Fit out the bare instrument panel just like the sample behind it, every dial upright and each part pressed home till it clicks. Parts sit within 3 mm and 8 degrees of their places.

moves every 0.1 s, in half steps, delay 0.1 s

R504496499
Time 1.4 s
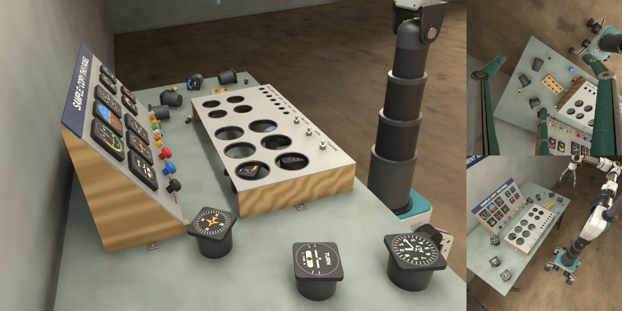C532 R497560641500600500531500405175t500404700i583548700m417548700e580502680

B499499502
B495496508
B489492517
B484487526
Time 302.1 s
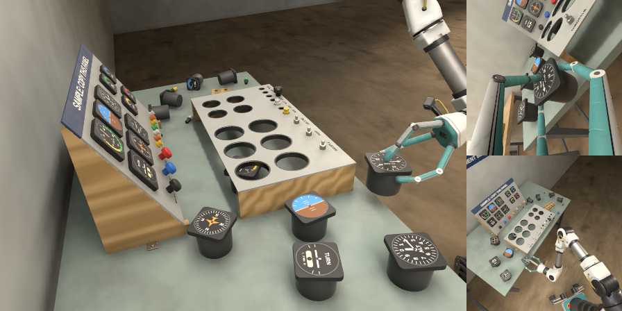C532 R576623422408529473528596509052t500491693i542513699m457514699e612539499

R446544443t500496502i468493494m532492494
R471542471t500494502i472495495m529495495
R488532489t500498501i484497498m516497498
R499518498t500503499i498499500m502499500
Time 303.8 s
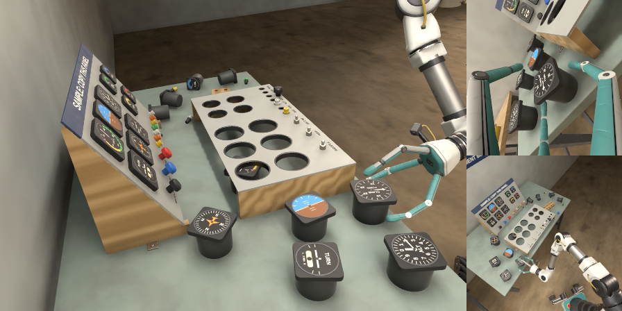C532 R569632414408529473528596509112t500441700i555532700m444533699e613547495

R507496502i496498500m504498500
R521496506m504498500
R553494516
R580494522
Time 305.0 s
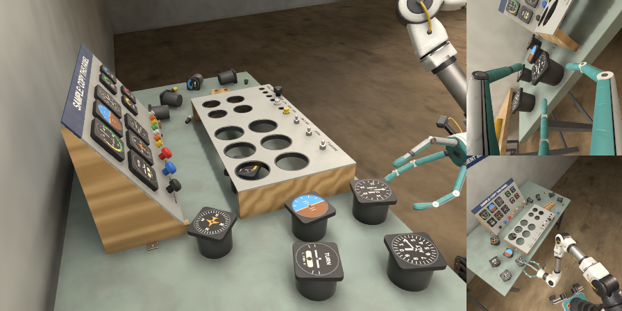C532 R586631419408529473528596509106t500441700i552530700m448530699e614551495

hold
hold
R502468501
R502440501
R502418499
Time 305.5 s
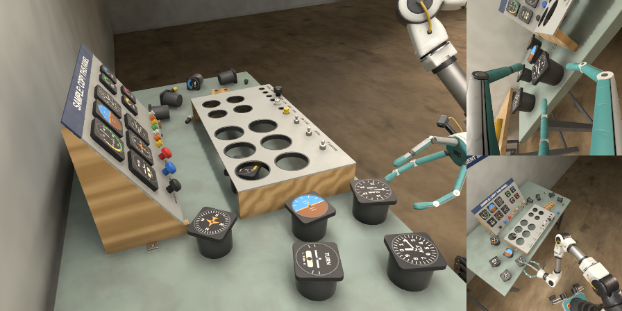C532 R586629419408529473528596509106t500441700i552530700m448530699e613548496

R502416499
R502416499
R502418501t500497500i502501500m498501500
R502416501t500494500i504503500m495503500
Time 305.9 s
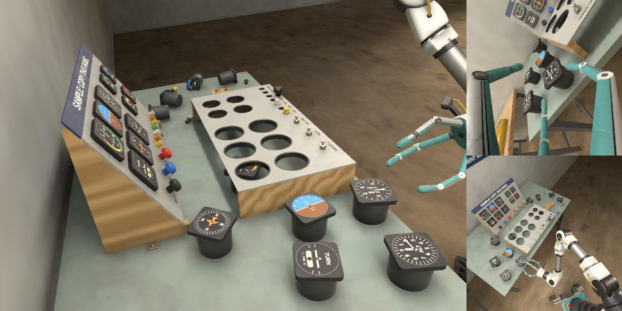C532 R586615419409530473528595509106t500441700i552530700m448530699e612539499

R504416501
R504436499
Ri501500500
R502486501
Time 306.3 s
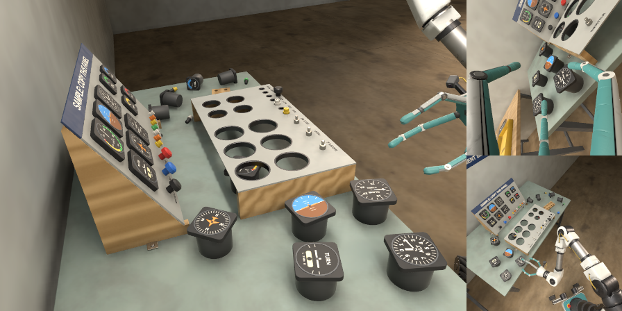C532 R586604419409530473528595509116t500435700i555532700m444533699e611531500

hold
hold
hold
B498498501
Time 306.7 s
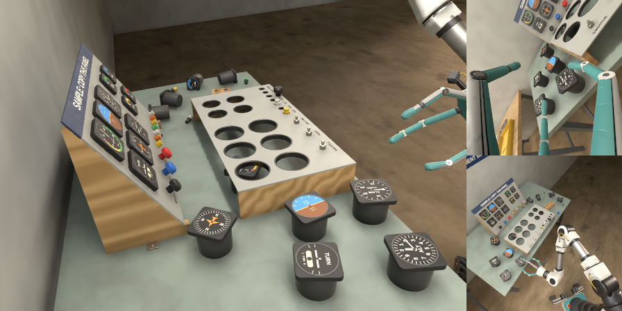C532 R586603419408530473528596509116t500435700i556532700m444533699e611531501

B494491505
B488481510
B482471516
B476462521
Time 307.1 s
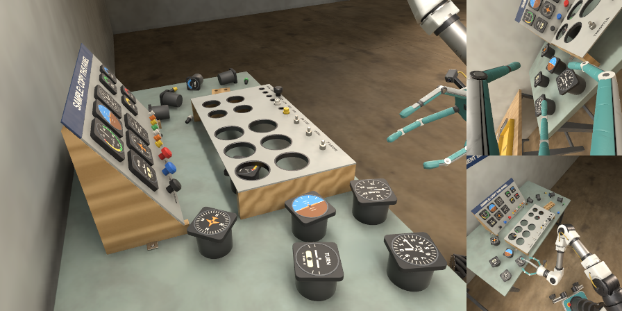C532 R583602420409529470527596510116t500435700i556532700m444533699e605530503

B472455525
B468450528
B466446530
B464444532
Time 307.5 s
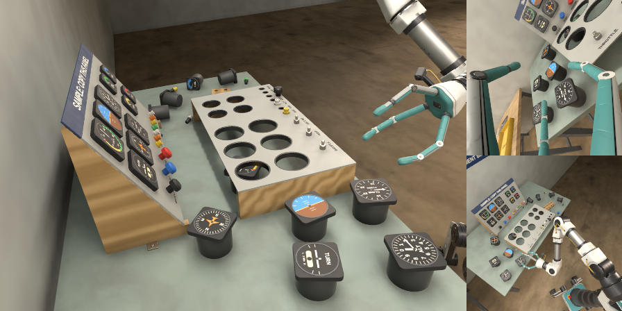C532 R570603426412529463527596512116t500435700i556532700m444533699e586530510

B464444532
B465445531
B467448529
B470453526
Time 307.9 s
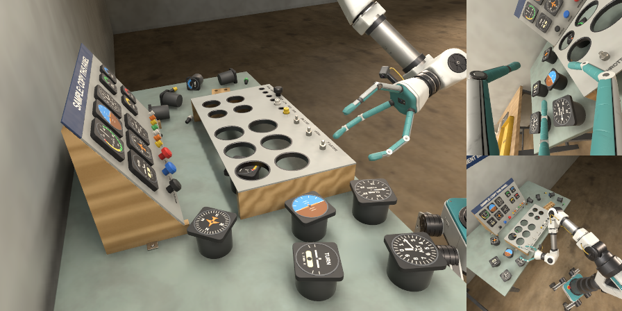C532 R556603431416530455526596514116t500435700i556532700m444533699e565531516

B474460523
B479467519
B485476514
B491486508
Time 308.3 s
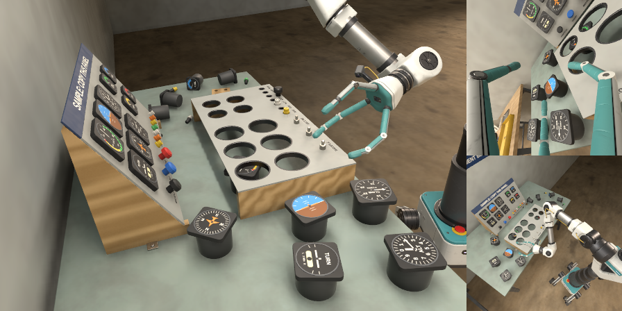C532 R547603433419530450525595516116t500435700i556532700m444533699e551531518

hold
hold
hold
hold
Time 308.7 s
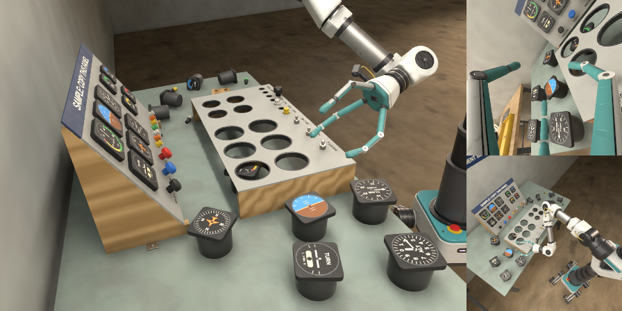C532 R548603433419529450525596516116t500435700i556532700m444533699e550532518

hold
hold
hold
hold
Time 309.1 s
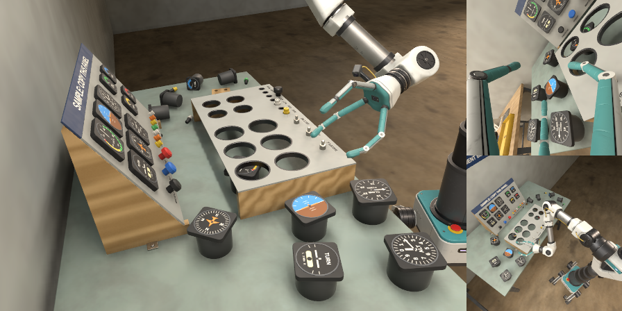C532 R547603433419529450525596516116t500435700i556532700m444533699e550531518

hold
hold
R510500493511498488500
R517502480522498475500
R526504469534496461500
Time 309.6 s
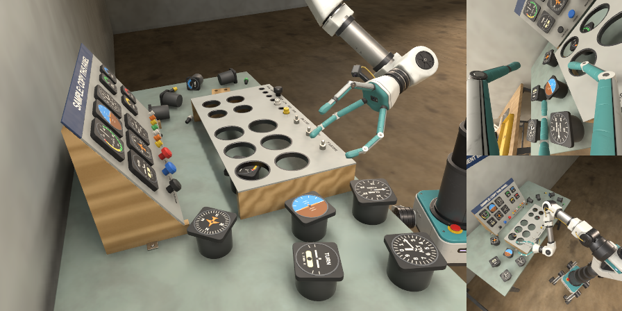C532 R547604432420533450527594519116t500435700i556532700m444533699e550529519

R533506463540494451500
R534506465540494451500
R530506468535494456500
R526506469532494459500
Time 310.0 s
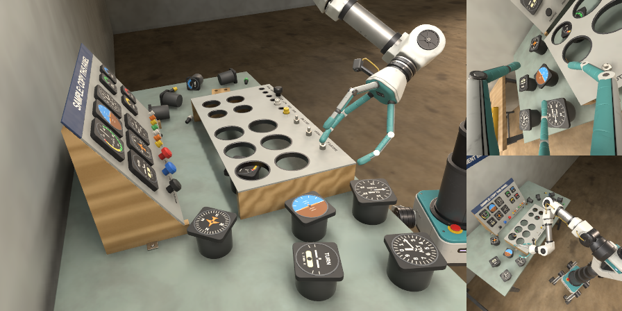C532 R552607427433561459548579538116t500435700i556532700m444533699e550522520

R526506469532492459500
R524508468531492457500
R524508468531492457500
R524508470530492460500
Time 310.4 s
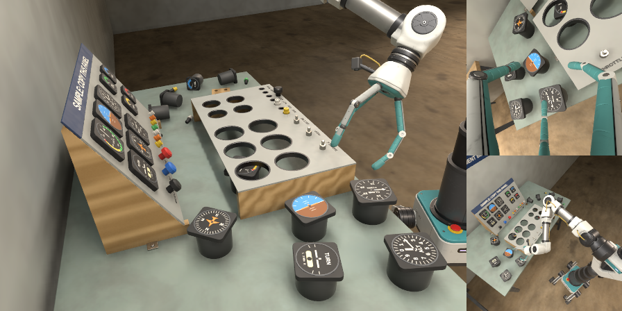C532 R557610423450581470562558553116t500435700i556532700m444533699e550521519

R523508470528492460500
R522510469527492459500
R523512466529490456500
R524512468529490456500
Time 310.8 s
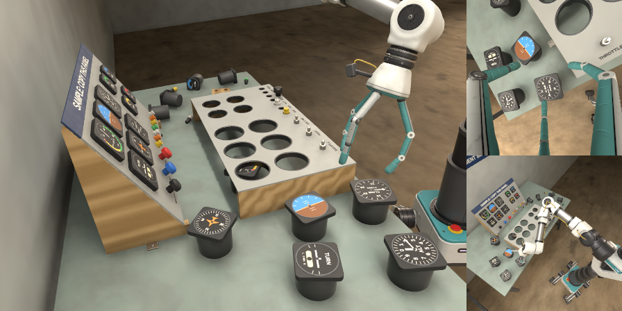C532 R561613418471594482570533563116t500435700i556532700m444533699e550526514

R523514470526492461500
R520520477521492467500
R518528482517494474500
R513526488511496482500
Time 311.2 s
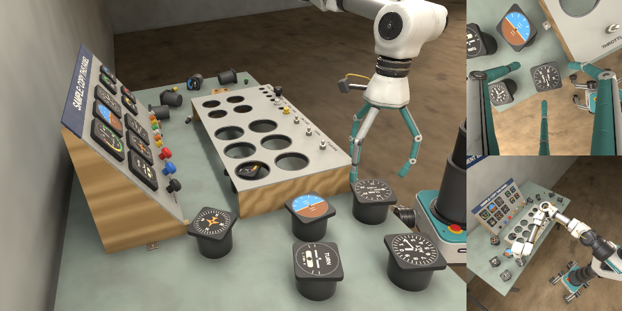C532 R566617414493600496571508570116t500435700i556532700m444533699e551534506

R508518493507498490500
hold
R502502501501500498500
hold
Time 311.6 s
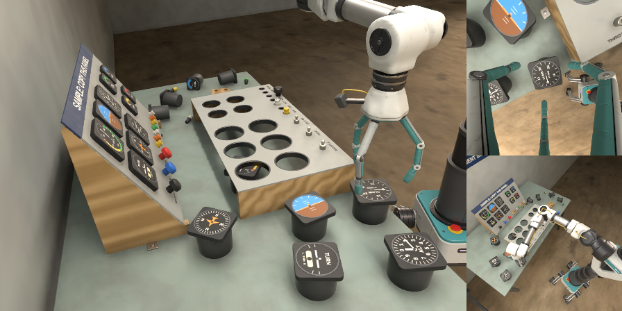C532 R567620413500600500570500571116t500435700i556532700m444533699e552536503

hold
hold
hold
R502516501
R501536502
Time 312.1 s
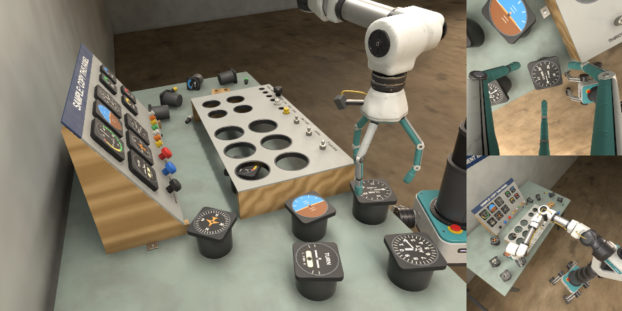C532 R568620413500600500570500571116t500435700i556532700m444533699e552537503

R501550502500502500500
R501552502t500502500i498499500m503498500
R501538502t500508500i493496500m507495500
R501522502t500511500i490494500m511494500
